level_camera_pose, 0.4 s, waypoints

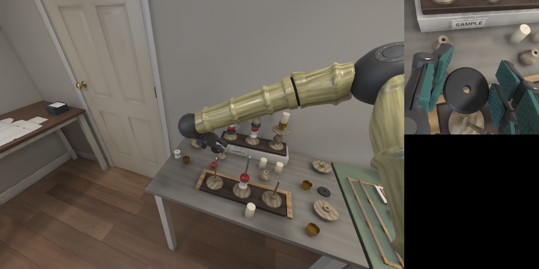R 72 473 592, 49 73 48, 69 1 -72, 52. Base. Camera 696, 0 58 82, 100 0 0
R518618398549573548569501428052 B500500500

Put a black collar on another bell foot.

R523613389544573552577500436042
